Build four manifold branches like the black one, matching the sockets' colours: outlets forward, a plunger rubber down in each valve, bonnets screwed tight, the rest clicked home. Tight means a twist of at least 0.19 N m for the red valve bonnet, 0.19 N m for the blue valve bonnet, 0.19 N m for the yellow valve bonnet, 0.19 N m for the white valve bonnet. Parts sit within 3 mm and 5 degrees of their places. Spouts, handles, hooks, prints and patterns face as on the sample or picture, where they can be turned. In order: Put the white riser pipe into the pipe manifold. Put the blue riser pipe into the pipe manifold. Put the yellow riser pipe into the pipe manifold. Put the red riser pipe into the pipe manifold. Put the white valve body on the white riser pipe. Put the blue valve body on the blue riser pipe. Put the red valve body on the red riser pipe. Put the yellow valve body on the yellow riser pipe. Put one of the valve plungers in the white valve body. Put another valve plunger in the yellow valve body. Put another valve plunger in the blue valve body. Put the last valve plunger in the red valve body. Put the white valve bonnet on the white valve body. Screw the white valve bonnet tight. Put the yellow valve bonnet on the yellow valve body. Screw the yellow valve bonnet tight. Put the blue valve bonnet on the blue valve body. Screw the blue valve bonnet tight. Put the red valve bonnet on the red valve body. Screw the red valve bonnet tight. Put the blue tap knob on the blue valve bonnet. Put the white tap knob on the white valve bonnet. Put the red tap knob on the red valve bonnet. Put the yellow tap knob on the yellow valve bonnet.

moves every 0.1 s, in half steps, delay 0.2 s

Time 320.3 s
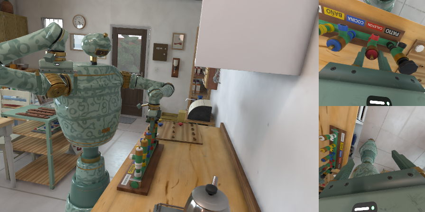C515 R402549441500600500409500458110e342528420 L497613523500600500532500595036e518564592

L500500500500606500500
L500500500500604500500e490534497
L500500500500604500500
L500500500500598500500
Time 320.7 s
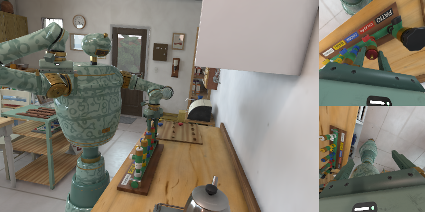C515 R402549441500600500409500458110e342528420 L497613523500600500590500544036e517570591

L501502502500562500500
L501502502500526500500
hold
L501502502500502500504
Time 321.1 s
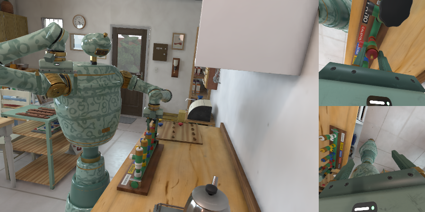C515 R402549441500600500409500458110e342528420 L497613523500600500599500490036e516574591

L501502502500502500517
hold
hold
hold
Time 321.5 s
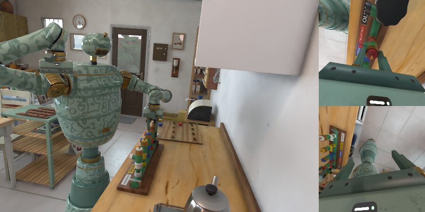C515 R402549441500600500409500458110e342528420 L497613523500600500599500488053e516574591

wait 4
L498498501
hold
hold
hold
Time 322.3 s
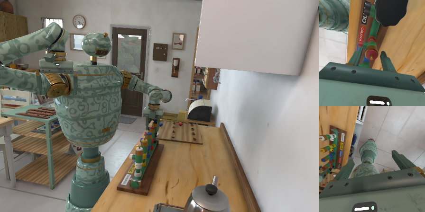C515 R402549441500600500409500458110e342528420 L497613523500600500599500488053e516574591

L501500502500500500494
hold
L500500500500500500494
hold
L498498501500500500494
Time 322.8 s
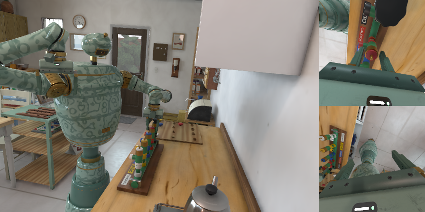C515 R402549441500600500409500458110e342528420 L497614523500600500599500488040e516574591

hold
L500498500500500500494
hold
L500498500500508500500
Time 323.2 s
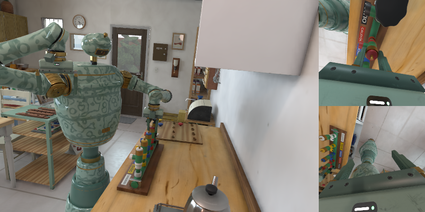C515 R402549441500600500409500458110e342528420 L497614523500600500599500488036e516574591

L500498500500526500500
L500498500500530500500
L501498502500520500500
hold
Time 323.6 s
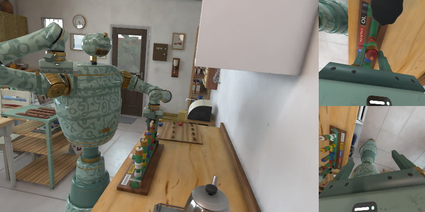C515 R402549441500600500409500458110e342528420 L497614523500600500597500477036e515575591

hold
L500498500500504500517
hold
hold
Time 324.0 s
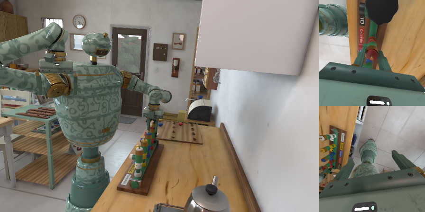C515 R402549441500600500409500458110e342528420 L497613523500600500597500474045e515575591

hold
hold
hold
L499500503500454500500
L499500503500408500500
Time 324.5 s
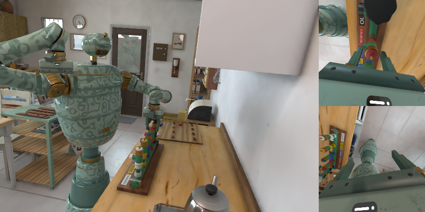C515 R402549441500600500409500458110e342528420 L497613523500600500596500473053e515575591

L500498500500392500500e508474503
L500498500500392500500
L500500500500390500500
L500500500500392500500
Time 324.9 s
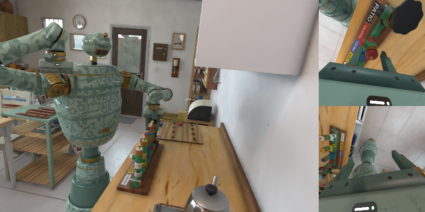C515 R402549441500600500409500458110e342528420 L497613523500600500593500537053e517569592

L500498500500390500500
L499498503500392500500e504478500
L499500503500392500500
L500500500500392500500
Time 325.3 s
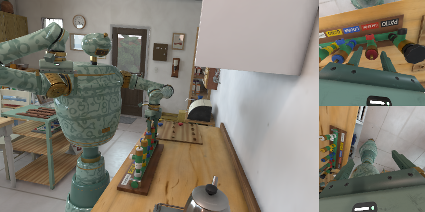C515 R402549441500600500409500458110e342528420 L497613523500600500535500594053e518563592

L500498500500392500500
L498498501500392500500
L498498501500392500500
L500496500501400502500
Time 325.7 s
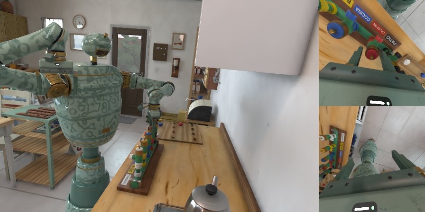C515 R402549441500600500409500458110e342528420 L497614524500600500454500589053e519557592

L500476500501436502500
L499452503500478500500
L501434508e499464509
L505426517500500500507
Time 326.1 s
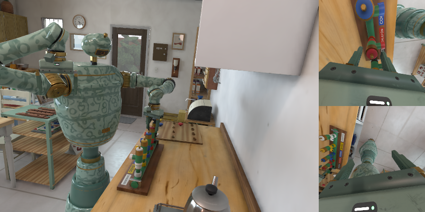C515 R402549441500600500409500458110e342528420 L497610524500600500412500548053e520550592

L515436546500498500500
L524454574500496500500
L528486590503496501500
L531514596503496501500
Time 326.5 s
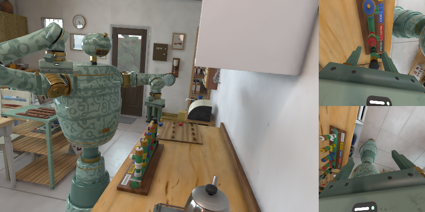C515 R402549441500600500409500458110e342528420 L499595531500600500412500547060e518543603

L531528596502496499500
L531532596500496500500
L529536596500496500500
L525536598502496499500
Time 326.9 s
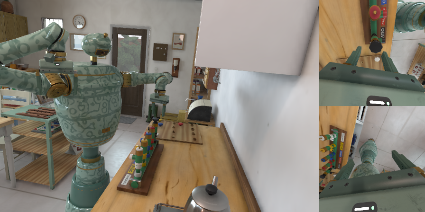C515 R402549441500600500409500458110e342528420 L506598551500600500410500544060e510547626

L522534597502496499500
L521534597502494499500
L518534596
L518534596500496500500
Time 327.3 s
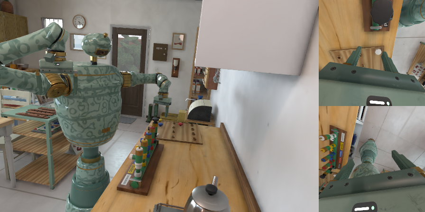C515 R402549441500600500409500458110e342528420 L511606573500600500409500541060e495550646

L514532598500494500500
L510532598
L507534596502496499500e427502539
L505534597502494499500
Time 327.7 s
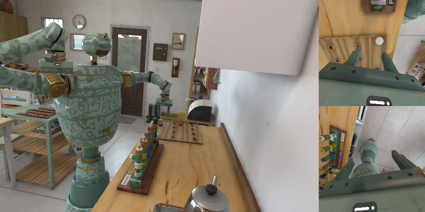C515 R402549441500600500409500458110e342528420 L514614594500600500407500537060e477549658

L504532598
L499532598500496500500
L495534599500496500500e436508518
L495534597502496499500e443514513
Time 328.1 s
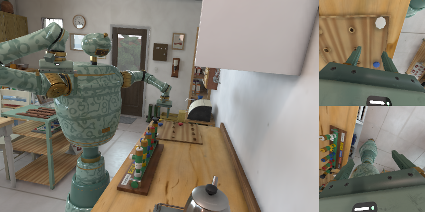C515 R402549441500600500409500458110e342528420 L515621616500600500406500534060e462549664

L495534597502494499500e452510509
L494538596e457514507
L495550587500496500500
L496562573500496500500
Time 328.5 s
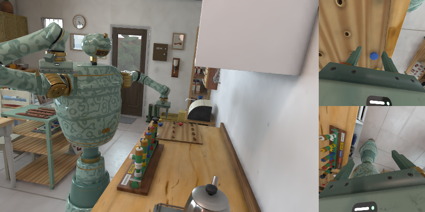C515 R402549441500600500409500458110e342528420 L514629638499600500405499531060e451552666

L498562548
L500552522501498497500e506520500
L500530506e503518497
hold
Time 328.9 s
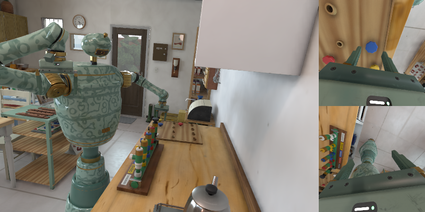C515 R402549441500600500409500458110e342528420 L513642652499600500404499529060e450556666

hold
hold
L500520500
L501536497
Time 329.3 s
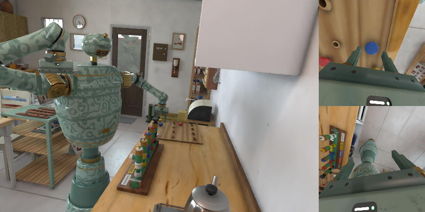C515 R402549441500600500409500458110e342528420 L513645652500600500404500528060e450557666

L501532497
L500520500
L498510501
hold
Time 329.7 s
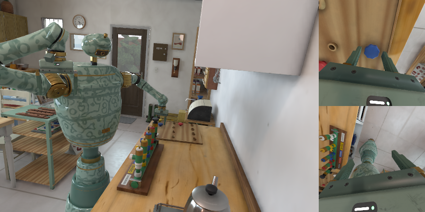C515 R402549441500600500409500458110e342528420 L513651652500600500404500528060e453559665

L500500500
L500500500501500502460
L500500500501500502460
L500500500500500500460
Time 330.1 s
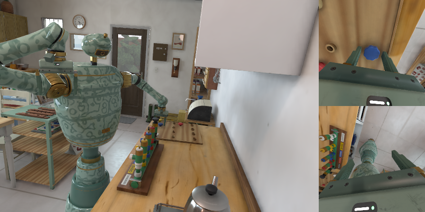C515 R402549441500600500409500458110e342528420 L513652652500600500404500528060e453559665

L500500500500500500490
L500500500500500500490
L500500500500500500490
hold
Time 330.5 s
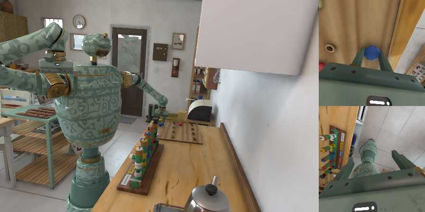C515 R402549441500600500409500458110e342528420 L513652652499600501404499528041e454559665

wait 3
L500476500
L500454496e480490504
L509456468500498500500
L521468440500496500500
L529472419500494500500
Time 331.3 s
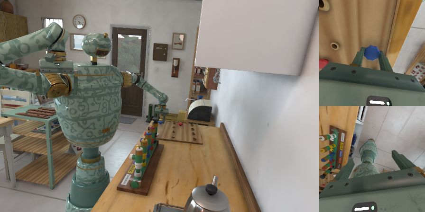C515 R402549441500600500409500458110e342528420 L514645649500600500404500528041e452557666

L534470408500492500500e554494489
L533468406500492500500e561494486
L531468407498492501500e565494480
L533470406498492501500e569498474
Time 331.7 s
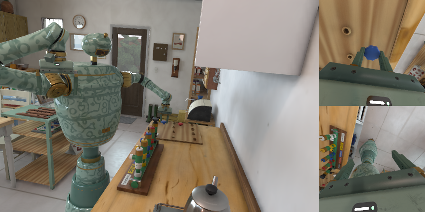C515 R402549441500600500409500458110e342528420 L521638630500600501403500522041e464555663

L533470406500492500500
L530468405500492500500
L526468405500490500500
L521466405499490498500
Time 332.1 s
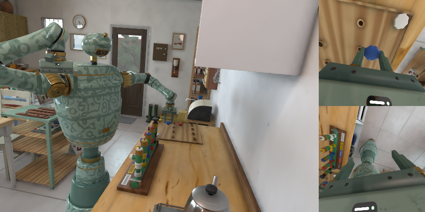C515 R402549441500600500409500458110e342528420 L528632609500600501401499516041e480553657

L515466405497492499500
L511466405498492501500
L505466403500492500500
L499466403500492500500
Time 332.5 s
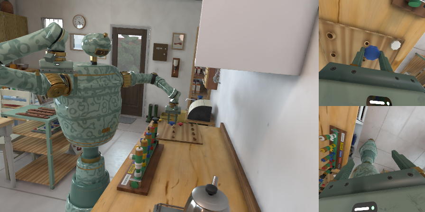C515 R402549441500600500409500458110e342528420 L532624588500600501400500509041e494551646

L493466404500490500500
L485464405498490501500e549480435
L478464405498492501500e544472434
L471466408500492500500
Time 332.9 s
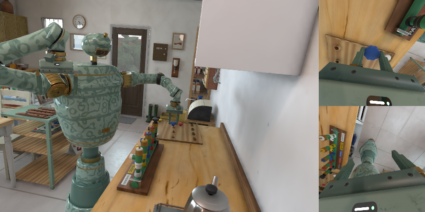C515 R402549441500600500409500458110e342528420 L531617566500600501400500502041e506548632

L465468409500490500500
L459466411498490501500
L452466416498492501500
L447468418500492500500
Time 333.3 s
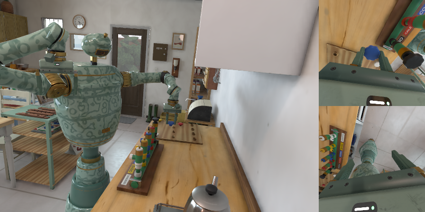C515 R402549441500600500409500458110e342528420 L524610545500600501400500495041e514542616

L443468420500492500500
L443468420498492501500
L441470420498492501500
L441470420498492501500
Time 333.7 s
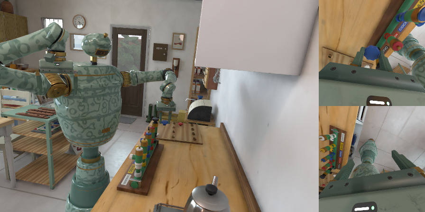C515 R402549441500600500409500458110e342528420 L512602527500600501401500488041e518536598

L442470422500492500500
L441474420500492500500
L445482423498492501500
L459506443498494501500
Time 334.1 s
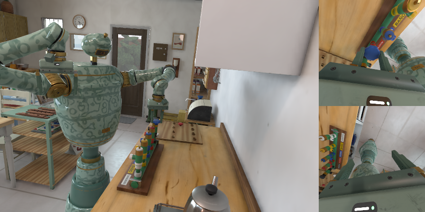C515 R402549441500600500409500458110e342528420 L499596509500600501402501482041e516528578

L476526467498496501500
L488522487
hold
L500500500
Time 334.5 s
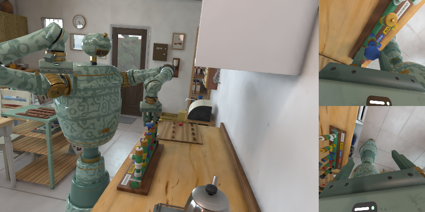C515 R402549441500600500409500458110e342528420 L492599500500600501402500479041e514529568

hold
L500502500
L501510502
L501518502
